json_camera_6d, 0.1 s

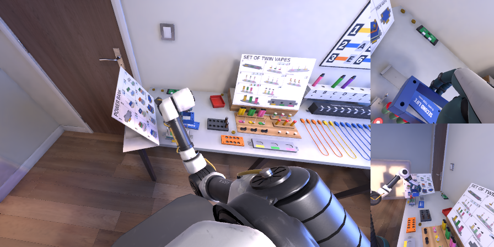R -18 -39 713, -1 66 75, 4 -75 66, 53, tips 15 11 125, 24 80 125, 6 80 125, -10 43 56, -22 42 51. Base. Head -32 47. Camera 646, 2 -66 -75
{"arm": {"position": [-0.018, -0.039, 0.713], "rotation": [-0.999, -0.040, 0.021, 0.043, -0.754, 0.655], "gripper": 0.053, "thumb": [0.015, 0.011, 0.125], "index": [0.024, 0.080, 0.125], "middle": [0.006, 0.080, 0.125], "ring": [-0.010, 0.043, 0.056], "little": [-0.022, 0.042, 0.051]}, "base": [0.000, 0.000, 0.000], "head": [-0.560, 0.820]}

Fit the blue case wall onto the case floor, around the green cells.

{"arm": {"position": [-0.027, -0.014, 0.701], "rotation": [-0.995, -0.075, 0.064, 0.099, -0.745, 0.660], "gripper": 0.039, "thumb": [0.016, 0.025, 0.124], "index": [0.023, 0.074, 0.124], "middle": [0.006, 0.073, 0.123], "ring": [-0.010, 0.042, 0.056], "little": [-0.021, 0.041, 0.051]}, "base": [0.000, 0.000, 0.000], "head": [-0.559, 0.821]}
